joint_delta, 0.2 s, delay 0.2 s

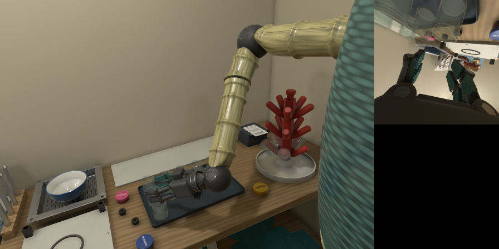R joints 90 15 40 116 -17 72 -50, 670 98 133, 82 45 -35, -48 88 0, 62. Torso joints 819. Camera 72 430 673, 70 -58 -42, -67 -74 -9

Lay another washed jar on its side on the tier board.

R466494492465475497510500
